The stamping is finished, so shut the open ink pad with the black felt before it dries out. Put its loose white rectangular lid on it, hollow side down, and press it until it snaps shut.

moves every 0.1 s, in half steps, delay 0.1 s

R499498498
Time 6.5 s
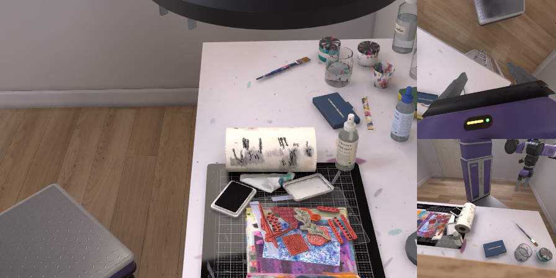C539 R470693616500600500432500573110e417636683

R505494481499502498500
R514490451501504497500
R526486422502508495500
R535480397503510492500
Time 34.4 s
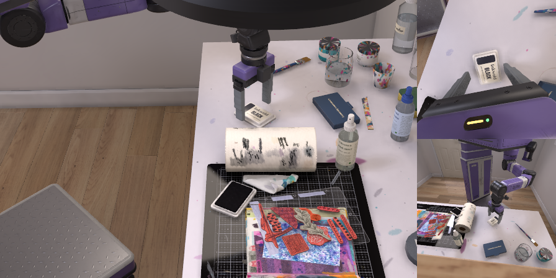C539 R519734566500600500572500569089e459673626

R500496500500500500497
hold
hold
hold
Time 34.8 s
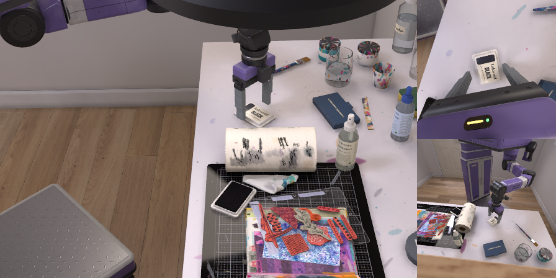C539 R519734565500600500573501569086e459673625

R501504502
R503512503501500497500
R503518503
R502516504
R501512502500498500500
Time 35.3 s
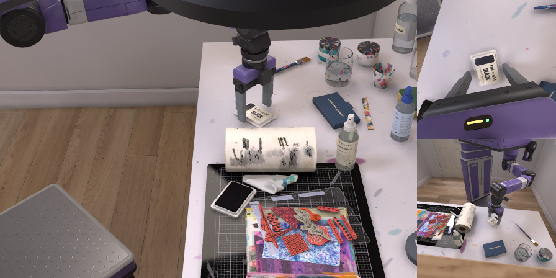C539 R520737566501600500573499569086e459675626

R500508500500498500460
R499502498500500500460
R497498499500500500460
R498496501500500500490
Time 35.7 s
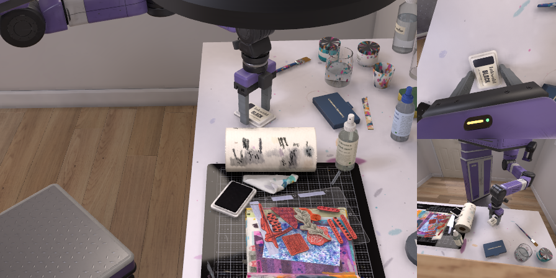C539 R520739566500600500572500569069e459676625

R498494501500500500490
R499482498499500498490e500482500
R498462496e501476497
R493428488e502464488
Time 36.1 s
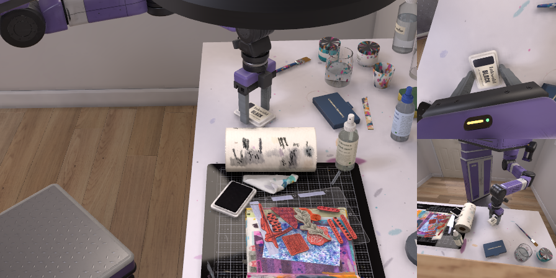C539 R520738566501600500572499569069e459675626

R489398474e500444478
R486388465503504501500e498436464
R481394454501508502500
R474416431500522500500
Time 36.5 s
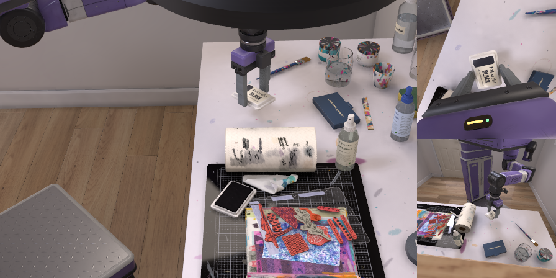C539 R519719561501600500573499568069e459664621

R466440412500536500500
R461468399500544500500
R461490395500548500500e502492426
R461500395500550500500e499496425
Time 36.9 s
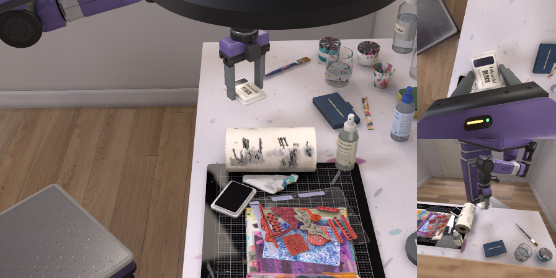C539 R512705542501600500587499548069e460658607

R461498395500550500500e496502422
R461500395500550500500e492504417
R460500393498550501500e486500413
R459498396497550499500
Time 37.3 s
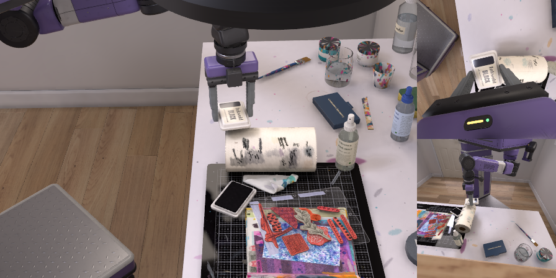C539 R502706516500600500600500506069e458657583

R459498396499550498500
R461498395500552500500
R463498399500548500500
R471498423499536498500
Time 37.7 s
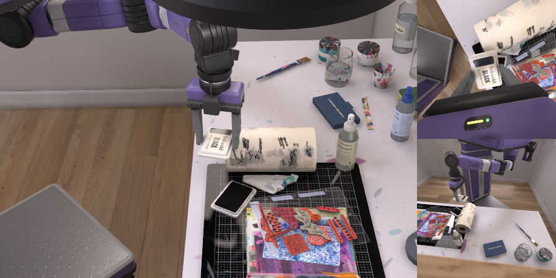C539 R495706495499600500596501472069e453658566

R480498452499524498500
R488496470497516499500
R492496480497510499500
R495498489500506500500
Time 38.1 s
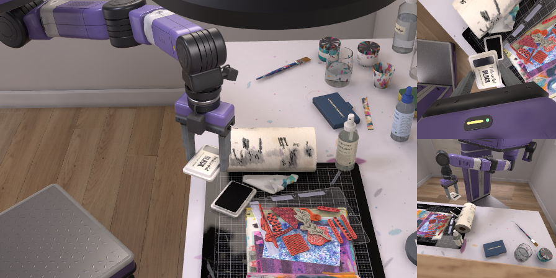C539 R490706482500600500588500452069e446658552

R495498493
hold
hold
hold
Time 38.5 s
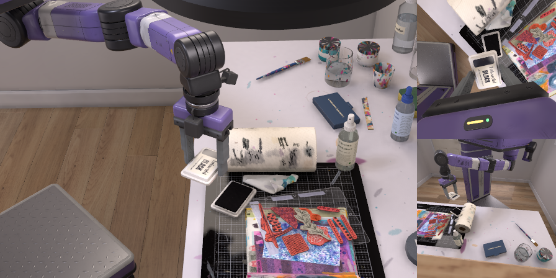C539 R490706480500600500586500450069e444658549

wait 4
R499496503
hold
hold
hold
R510516504
R522540506499502498500
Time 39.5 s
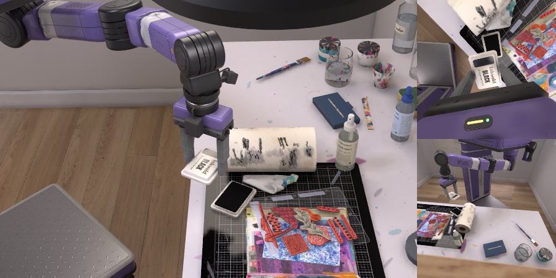C539 R490706480500600500586500450069e445658550

R533560506498502496500e512528508
R542570507498500496500e508532503
R539566512498500496500e509534505
R535560516
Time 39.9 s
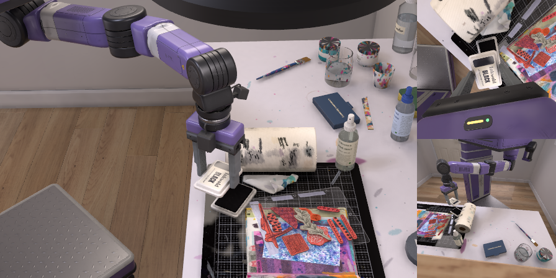C539 R497719481501600499586499449069e446664550

R527548519
R518536518
R508524514
R503512507
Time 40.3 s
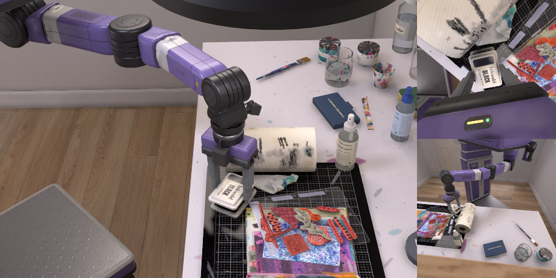C539 R503731485502600499586498449069e448670552

R499502503
hold
hold
R500504500501498502500
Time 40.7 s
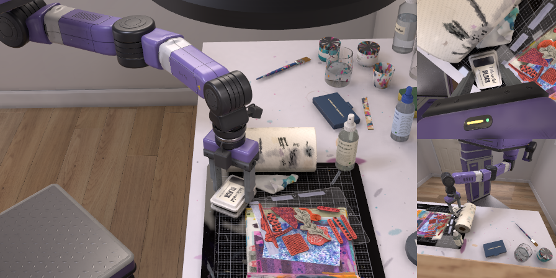C539 R504733486502600499586497449069e449672554

R498508501502498504500
R498508501
R501506502
R498506501
